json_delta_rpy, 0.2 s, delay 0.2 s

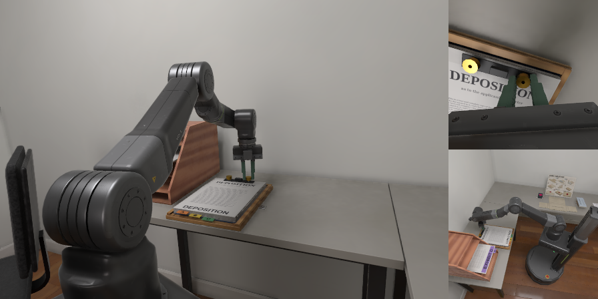R 747 246 838, 0 0 -100, 63 -77 0, 22. Base. Camera -119 -429 1209, 72 66 -23, 66 -74 -6

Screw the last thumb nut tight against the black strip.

{"arm": {"position": {"x": 0.1, "y": -0.6, "z": 0.0}, "grip": 0.33}}
